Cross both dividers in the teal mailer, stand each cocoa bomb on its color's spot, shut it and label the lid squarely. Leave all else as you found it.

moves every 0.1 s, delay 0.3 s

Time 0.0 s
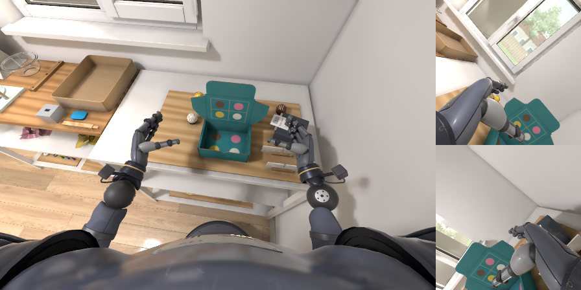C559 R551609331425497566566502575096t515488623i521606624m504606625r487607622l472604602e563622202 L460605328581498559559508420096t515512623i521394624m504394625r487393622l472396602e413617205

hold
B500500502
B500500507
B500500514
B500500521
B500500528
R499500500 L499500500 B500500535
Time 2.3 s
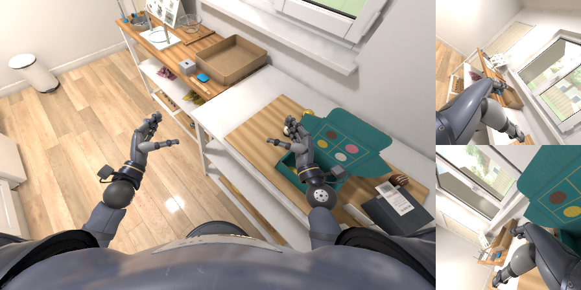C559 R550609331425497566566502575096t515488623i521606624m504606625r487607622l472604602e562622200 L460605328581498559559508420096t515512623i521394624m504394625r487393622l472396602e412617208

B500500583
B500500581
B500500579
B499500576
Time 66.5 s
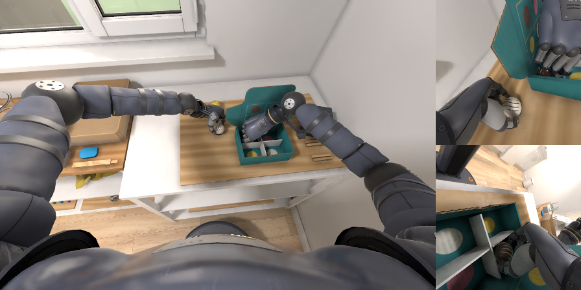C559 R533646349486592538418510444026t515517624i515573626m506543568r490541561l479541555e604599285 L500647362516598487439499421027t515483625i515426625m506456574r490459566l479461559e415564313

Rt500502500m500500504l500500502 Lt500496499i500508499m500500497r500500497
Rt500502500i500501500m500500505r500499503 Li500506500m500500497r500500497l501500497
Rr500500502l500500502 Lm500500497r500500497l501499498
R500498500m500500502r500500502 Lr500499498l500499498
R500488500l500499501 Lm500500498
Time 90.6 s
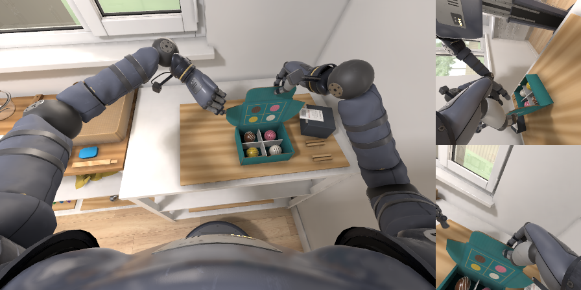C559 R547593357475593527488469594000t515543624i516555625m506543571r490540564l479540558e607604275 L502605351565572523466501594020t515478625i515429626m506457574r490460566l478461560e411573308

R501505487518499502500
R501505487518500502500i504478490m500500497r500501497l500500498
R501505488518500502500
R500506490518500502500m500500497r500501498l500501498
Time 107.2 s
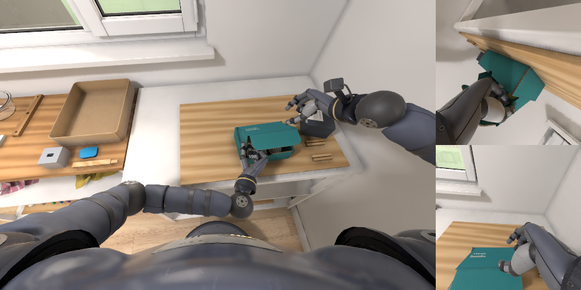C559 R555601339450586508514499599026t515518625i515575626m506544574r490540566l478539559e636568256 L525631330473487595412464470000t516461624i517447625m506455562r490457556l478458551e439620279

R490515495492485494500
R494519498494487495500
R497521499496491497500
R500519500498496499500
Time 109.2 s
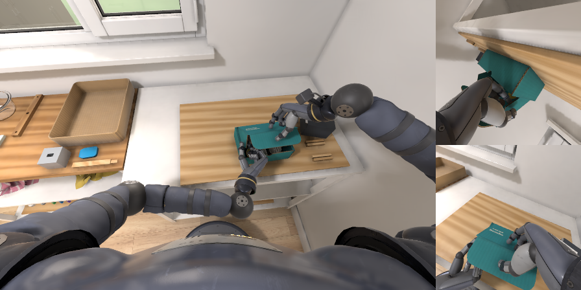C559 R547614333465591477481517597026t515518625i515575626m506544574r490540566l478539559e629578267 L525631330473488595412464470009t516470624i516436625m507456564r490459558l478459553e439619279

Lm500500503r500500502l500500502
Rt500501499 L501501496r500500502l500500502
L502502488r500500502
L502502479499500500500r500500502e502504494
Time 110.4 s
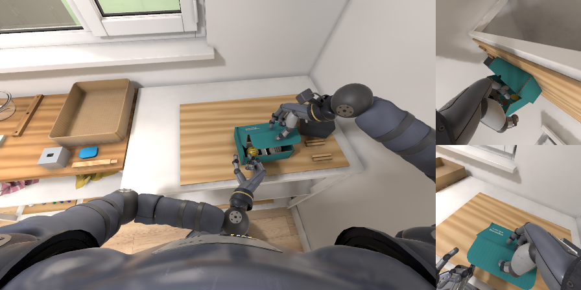C559 R547614333465591477481517597026t515519624i515575626m506544574r490540566l478539559e629578267 L521631317475503597408467477025t515481624i515425625m507457574r490459565l478461559e433622274

L479491526484501490500
L486493525483500490500
L492495524483500490500
L497496523484500490500
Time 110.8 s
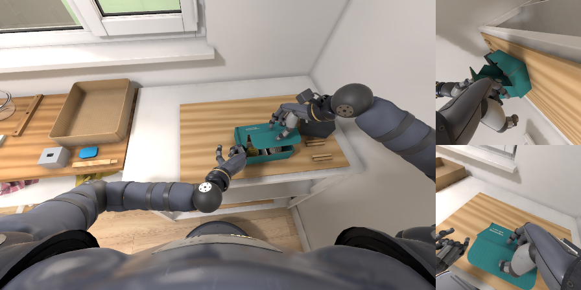C559 R547614333465591477481517597026t515519624i515575626m506544574r490540566l478539559e629578267 L508628326481529594404475488025t515481624i515425625m507457574r490459565l478461559e416614278

Rt501500501 L500497522484500491500
L503498522483500491500
L506499522483500491500
L509499522483500490500
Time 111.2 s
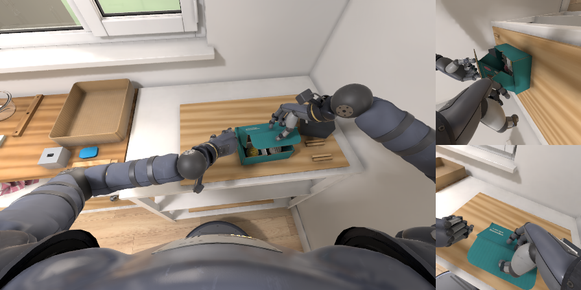C559 R547614333465591477481517597026t515519624i515575626m506544574r490540566l478539559e629578267 L504626336487554583401488493025t515481624i515425625m507457574r490459565l478461559e408606284

L513500522483500490500
Rt500500499 L517501523483500491500
L522503525483501491500
L528505526483501491500
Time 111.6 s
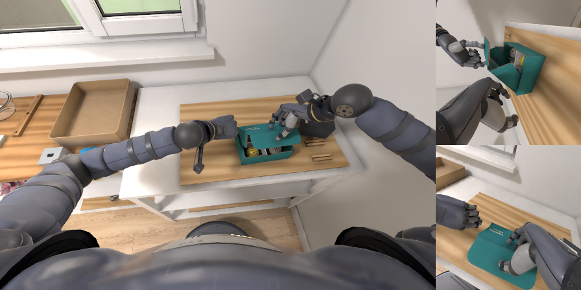C559 R547614333465591477481517597026t515519625i515575626m506544574r490540566l478539559e629578267 L506626345496574567400500494025t515481624i515425625m507457574r490459565l478461559e409600290

L534507527483501491500
L538510526484502490500
L539512525484502490500
Rt499501500 L537514521484501490500
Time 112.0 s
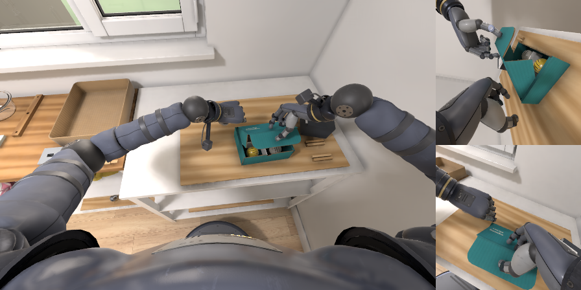C559 R547614333465591477481517597026t515519624i515575626m506544574r490540566l478539559e629578267 L516628355508588547401512493025t515481624i515425625m507457574r490459565l478461559e417595299

L533516515484501490500
L525517506485502491500
L515518497487502492500
L507517492491501495500
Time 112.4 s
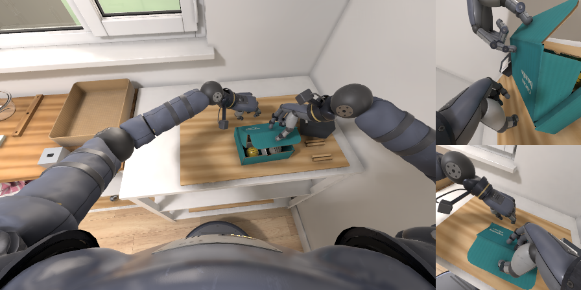C559 R547614333465591477481517597026t516519624i515575626m506544574r490540566l478539559e629578267 L533633365522595523404525491025t515481624i515425625m507457574r490459565l478461559e436593306

L503514490496500498500
L501509492
hold
hold
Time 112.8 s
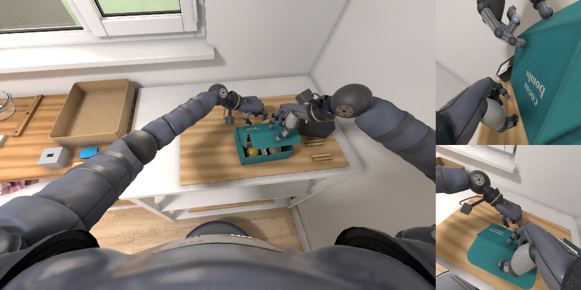C559 R547614333465591477481517597026t515519624i515575626m506544574r490540566l478539559e629578267 L541641364533594505407534488025t515481624i515425625m507457574r490459565l478461559e449596305

hold
R502504499508499501500 L501499499
R503508497515499502500 L502499498500499500500
R503510495519499502500
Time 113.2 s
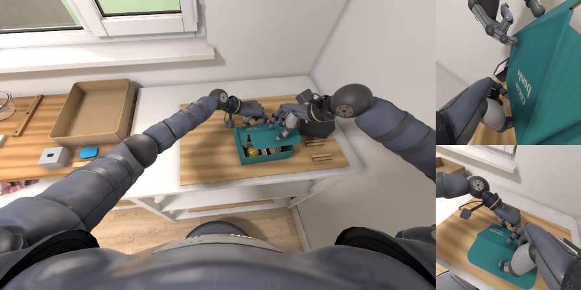C559 R547614333465591477481517597025t515519624i515575626m506544574r490540566l478539559e629578267 L541643363534594504407534487025t515481624i515425625m507457574r490459565l478461559e448598303

R502511495520500503500 L501499498
R501514497520500503500t498500501
R500517500518500503500
R499519504513500502500t497501500 Lt500501501
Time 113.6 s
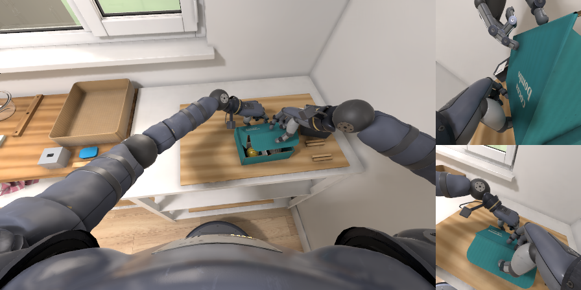C559 R548617333464593493480499598026t516519624i515575626m506544574r490540566l478539559e633576260 L542643362534594504407534486025t515481624i515425625m507457574r490459565l478461559e448598303

R498519507508500502500t497503500 Li499500501
R499516507507500501500t498505499
R500514503508500501500t498506499
R500512498509500501500t498507499 Lt501499500
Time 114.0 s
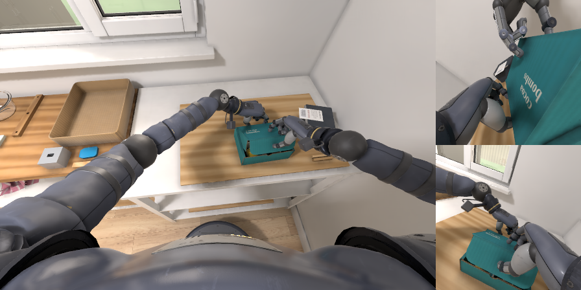C559 R548623333460590515480475595029t516516625i515575626m506544574r490540566l478539559e634577251 L542643362534594505407534486025t515481624i515425625m507457574r490459565l478461559e448598304

R501511495509500502500t498507499e495514481 Li501501500
R501510493509500502500e494515478 Lt502499500
R501509492508501501500t499507499e493515477 Li501501499
R501506495505501501500e494511484 Lt502499500
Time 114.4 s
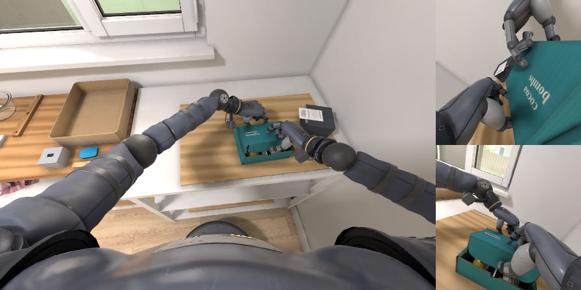C559 R548628334458587525480465591028t515516625i515575626m506544574r490540566l478539559e632583246 L542642362534594504407534486026t514482625i514425626m507457574r490459565l478461559e448598303

R501503498t500507499
hold
Rt500508499
R500501500499500500500t500503500i500504500r501500500 Lt501499499
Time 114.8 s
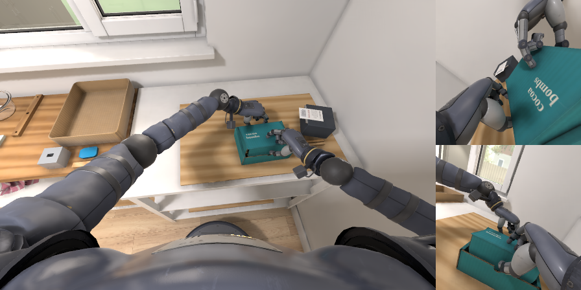C559 R548631331456584533481455587028t514517624i515575626m506544574r490540566l478539559e630587238 L542642362534594504407534486025t515482625i515425625m507457574r490459565l478461559e448598303

R501502498495500499500t501501500i500507500
R503503496491500499500t501500500r500499500
R502503497487500499500i500502500 Lt501500500
R501503498485501498500t500497500 L499499502t500501500
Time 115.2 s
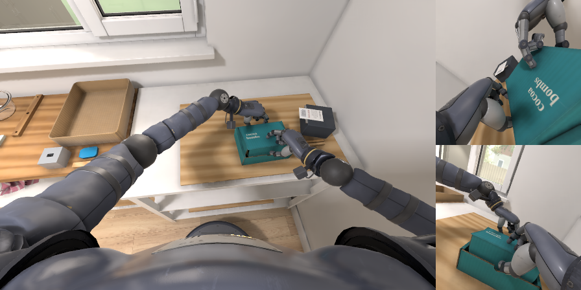C559 R548632331456584533481456587028t514517624i515576626m506544574r490541566l478539559e630587238 L542642362534594504407534486025t515481624i515425625m507457574r490459565l478461559e448598303

R501504498484501497500t500496500 L499492507
R501508498485500497500 L498484511
R500510499489500498500i499496500r500501500 L494477510499499501500
R500510498493500499500i499495500 L489474505498498503500
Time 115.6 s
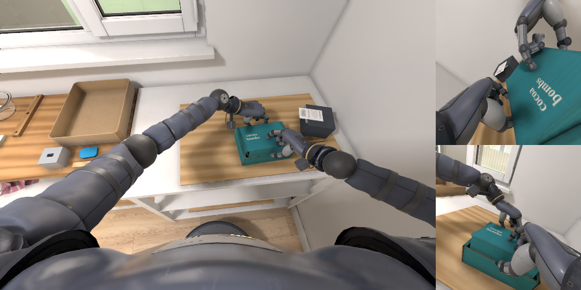C559 R549633329459589518480472594032t515517624i515583626m506544574r490540566l478539559e633579246 L542642362534594504407534486024t516480624i515425625m507457574r490459565l478461559e448598304

R500507498496500500500i499495499 L482473490498497504500
Ri500495499 L475476474498496504500
Ri500495500 L472481464498496504500e451498495
Ri500496500 L473486460498495505500
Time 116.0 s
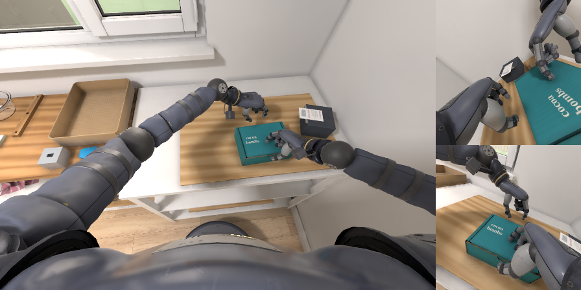C559 R549636328462592503480488597035t515513624i515583626m506544574r490540566l478539559e633578251 L539633365532595504407532484025t516481624i515425625m507457574r490459565l478461559e446593306

L475490458499494506500
Ri500497500 L476493457498492508500
L476495457497491509500
L477497457496491509500
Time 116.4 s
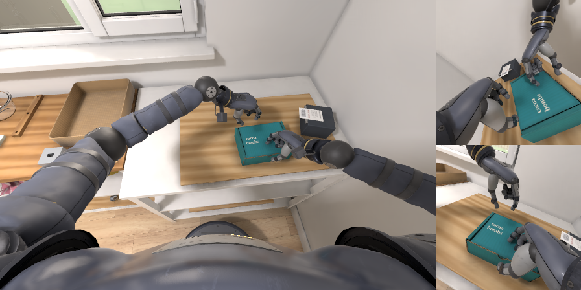C559 R550637328462592502480489597034t515513624i515580625m506544574r490540566l478539559e634578252 L528625352525597504406525477025t516481624i515425625m507457574r490459565l478461559e427592305

L479499456496491509500
L481500457496491509500
Ri500498500 L485501464497492508500
L490501473499494507500
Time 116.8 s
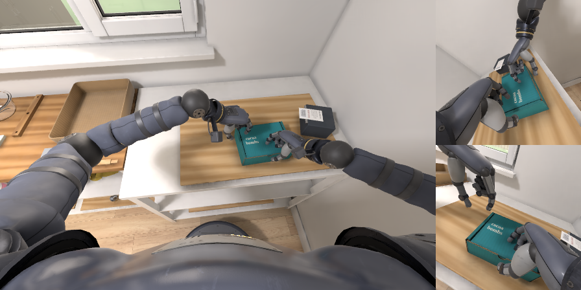C559 R549637328461592502480489597034t515513624i515580625m506544574r490540566l478539559e633578252 L517623333513599503407513465025t516481624i515425625m507457574r490459565l478461559e414593300

L495500485
L499500495499499502500
L500501500
hold
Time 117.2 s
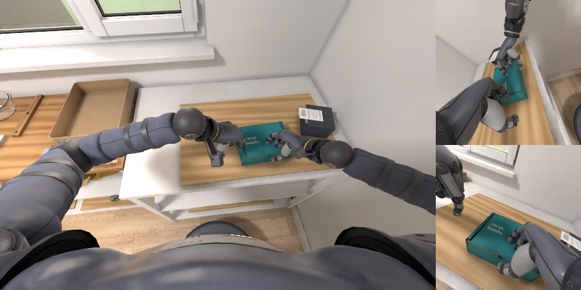C559 R550637328461592502480489597034t515513624i515580625m506544574r490540566l478539559e633578252 L510623318502600501411502454025t516481624i515425625m507457574r490459565l478461559e410594297

hold
hold
Ri500499500 Lt504498501i500496501m500500501
Lt527486499i501480499m499501515r500501507l501500501
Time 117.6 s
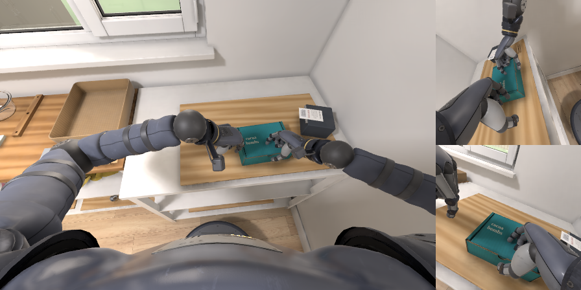C559 R549637328461592502480489597034t515513624i515580625m506544574r490540566l478539559e633578252 L510623316500600500412500453025t516481624i515425625m507457574r490459565l478461559e411594297

Lt547464487i504458492m497471545r499493532l500500514
Lt547445470i509442476m497419544r494453553l492477541
Lt521436457i509455475m499399513r494408533l482436537
Ri501499501 Lt494448462i507478483m501425485r494410501l480419508
Lt483470479i503494494l486443486
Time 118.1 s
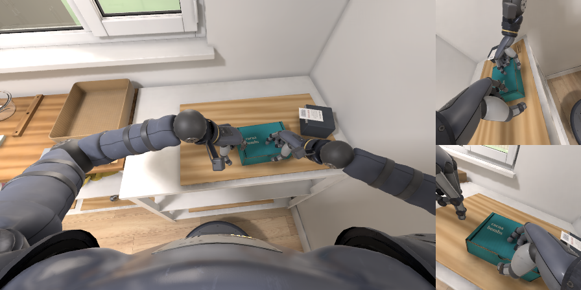C559 R549637328461592502480489597034t515513624i515580625m506544574r490540566l478539559e633578252 L510623316500600500412500453025t555459619i518393622m504445610r488459588l479462569e411594297

Lt488489494i502496495m500490491l498480487
Lt493496499m500493493r499491491l501493493
R499496500i500500499
R499486500 Lt500500499
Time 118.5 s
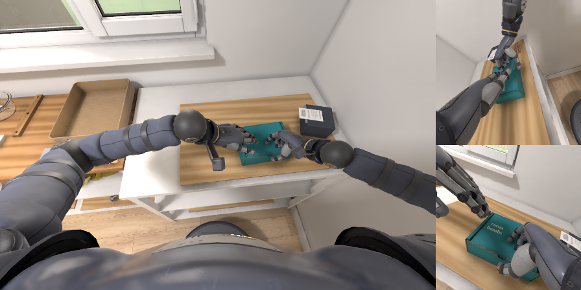C559 R550637328462592502480489597034t515513624i515580626m506544574r490540566l478539559e633578252 L510623316500600500412500453027t560398575i526360600m504353608r483362605l458382590e411594297

R499477502500497498500 Lt500500499
R500474503499494496500i499501500 Lt499500500
R500476504497490493500
R501479506496487491500
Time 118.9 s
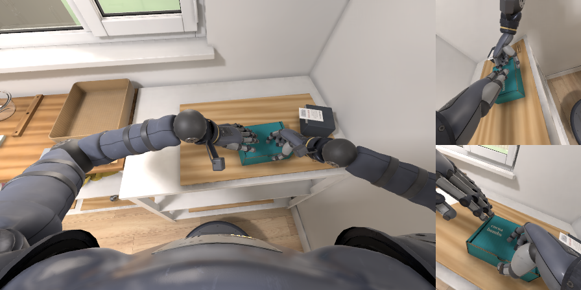C559 R549633328462592502479490597034t515513624i516580625m506544574r490540566l478539559e634577252 L510623316500600500412500453030t556396574i527357596m504347602r482355598l460378586e411594297

R504483509496486490500
R506488511496485489500
R507491514497485489500
R509492517497485490500
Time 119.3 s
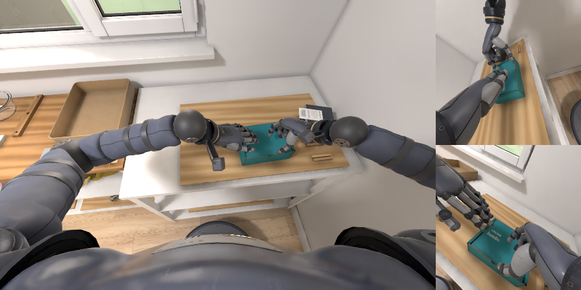C559 R550624330473596493464497593034t515513624i515581625m506544574r490540566l478539559e634573257 L510623316500600500412500453030t555396575i527357596m504347602r482355598l460378586e411594297

R511494519497485490500
R513496521497485489500
R514497522497486489500
R514497522497486489500
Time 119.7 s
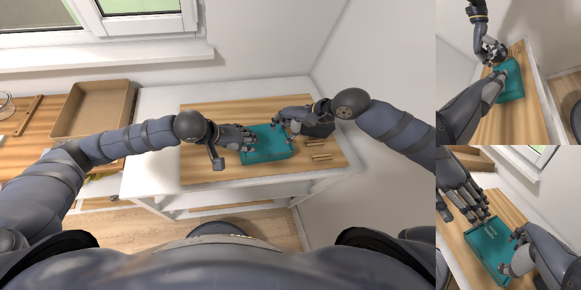C559 R555620336491598484444508583034t515513624i515581625m506544574r490540566l478539559e631574267 L510623316500600500412500453030t555396575i527357596m504347602r482355598l460378586e411594297

R513499520496485489500
R513501519496485489500
R512502518496486489500
R512503518496486489500
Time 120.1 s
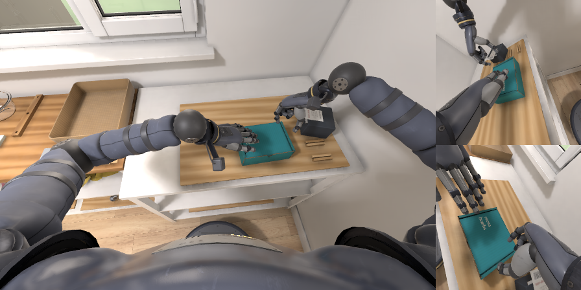C559 R561619345511597479430522568034t515513624i515581625m506544574r490540566l478539559e625576278 L510623316500600500412500453030t555396575i527357596m504347602r482355598l460378586e411594297

R513505518496486489500
R514508520496486489500
R516510522496486489500
R517511524496486489500
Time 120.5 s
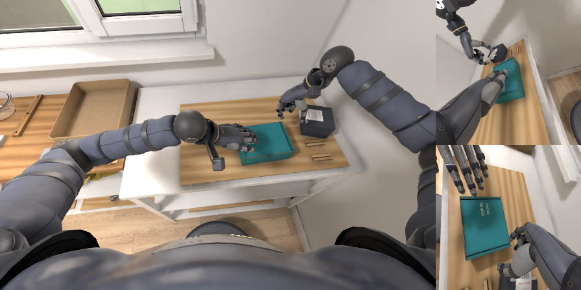C559 R568620353531592478422538550034t515513624i515581625m506544574r490540566l478539559e618575288 L510623316500600500412500453030t555396575i527357596m504347602r482355598l460378586e411594297

R519513527497486489500
R520514528497486489500
R519513526497487490500
R516510521498489492500
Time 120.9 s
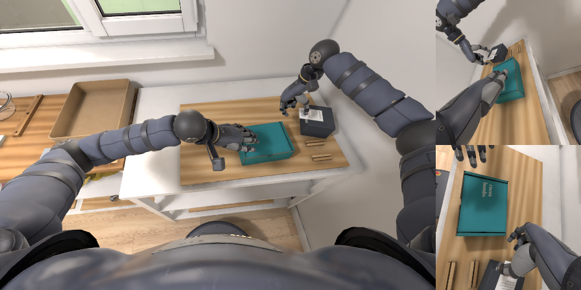C559 R575624363550585481421553531034t515513624i515581625m506544574r490540566l478539559e610574298 L510623316500600500412500453030t555396575i527357596m504347602r482355598l460378586e411594297

R511507514499493495500
R505503506
R501500501500499499500
hold
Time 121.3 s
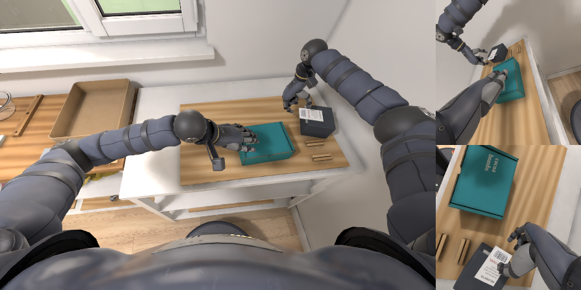C559 R584629373563576487425565514034t515513624i515581625m506544574r490540566l478539559e600573306 L510623316500600500412500453030t555396575i527357596m504347602r482355598l460378586e411594297

hold
Rt500499500i501501500m500500501
Rt500494501i502508501m499501512
Rt500485501i505515501m498509532
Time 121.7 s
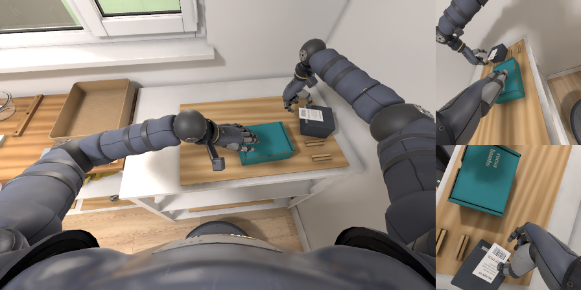C559 R584629374565575488426566513034t515513624i515581625m506544574r490540566l478539559e598572307 L510623316500600500412500453030t555396575i527357596m504347602r482355598l460378586e411594297

Rt500479499i505521499m499538546
Rt500482497i506514498m501559536
Ri505509498m502544518
Ri503504499m501525502
Rm500511499
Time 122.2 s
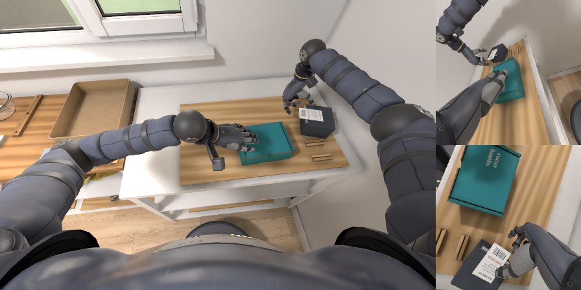C559 R584629374565575488426566513062t515499625i519597626m504555609r490540566l478539559e598572307 L510623316500600500412500453030t555396575i527357596m504347602r482355598l460378586e411594297

Rm500507499
hold
hold
hold
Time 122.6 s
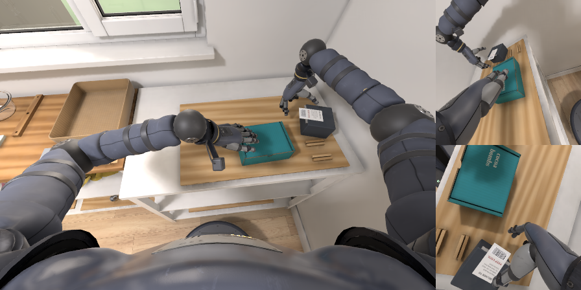C559 R584629374565575488426566513096t515488623i524606624m506603626r490540566l478539559e598572307 L510623316500600500412500453030t555396575i527357596m504347602r482355598l460378586e411594297

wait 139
Rt500515502i500492501m500491500
Rt500519502i500488501m500488500
Rt500516501i500487500m500488500
Rt500512500i500489500m500488500
Rt500512500i500488500m500488500
Rt500513500i500487500m500488500
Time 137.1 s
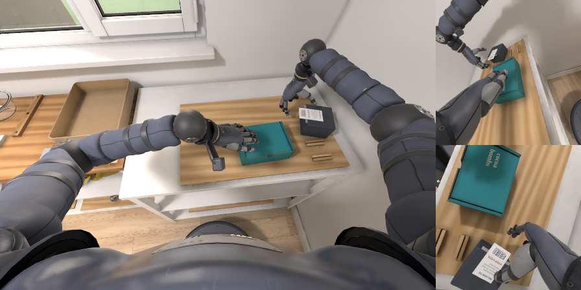C559 R584629374565575488426566513083t515500624i524598626m506598625r490540566l478539559e598572307 L510623316500600500412500453030t555396575i527357596m504347602r482355598l460378586e411594297

Rt500511500i500488500m500488500
Rt500509500i500488500m500488500
Rt500507500i500489500m500488500
Rt501501500i500498500m500499500
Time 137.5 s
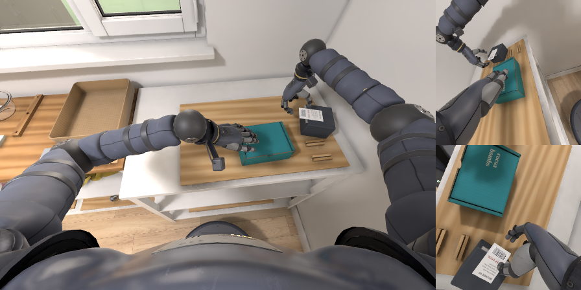C559 R584629374565575488426566513052t515516624i524582625m506583625r490540566l478539559e598572307 L510623316500600500412500453030t555396575i527357596m504347602r482355598l460378586e411594297

Rt501509498i500495499m500496499r500500498l501500498
Rt500501500i500498500m500498500r500499500l501500500
Rt501508498i499494499m500494499r500500499l500500499
Rt500498501i500500501m500498501r500500501l500500501
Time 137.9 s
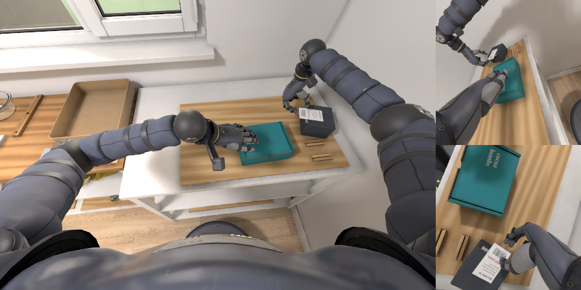C559 R584629374565575488426566513030t515525625i524569625m506570625r490540566l478539559e598572307 L510623316500600500412500453030t555396575i527357596m504347602r482355598l460378586e411594297

Rt500504500i500498500m500498500
Rt499496501i501502500m500501500
Ri500501500
hold
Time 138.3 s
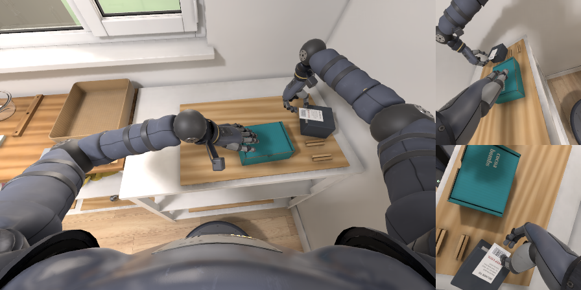C559 R584629374565575488426566513022t515529624i523566625m506567625r490540566l479539559e598572307 L510623316500600500412500453030t555396575i527357596m504347602r482355598l460378586e411594297

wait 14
R500504500
R502510500501500500500
R504513499
R506512498
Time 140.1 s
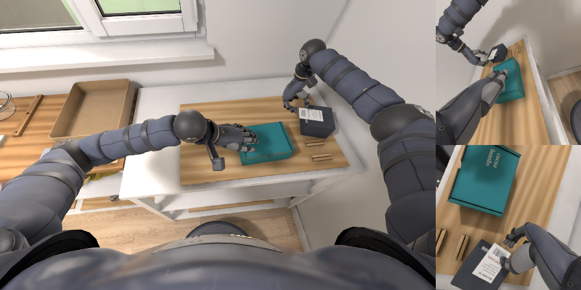C559 R584629374565575488426566513026t515527624i523567625m506568625r490540566l479539559e598572307 L510623316500600500412500453030t555396575i527357596m504347602r482355598l460378586e411594297

R508509498
R509505498
R510501498
R510500498
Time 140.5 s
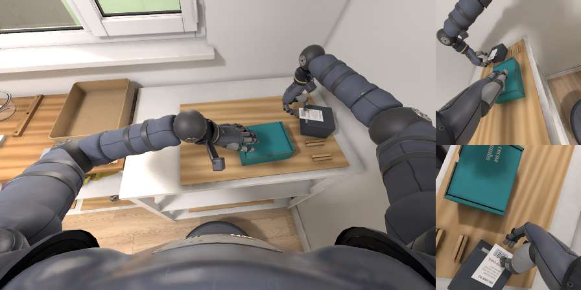C559 R586634374565575488426566514026t515527624i523567625m506568625r490540566l479539559e599574306 L510623316500600500412500453030t555396575i527357596m504347602r482355598l460378586e411594297

R508499498
hold
R500500500
R499500500500501500500
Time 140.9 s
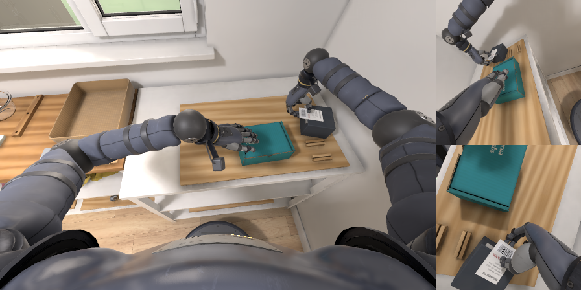C559 R590635373565575488426566514026t515527624i523567625m506568625r490540566l479539559e601575305 L510623316500600500412500453030t555396575i527357596m504347602r482355598l460378586e411594297

hold
hold
R500499500t500505500i500495500m500496500
R500498500
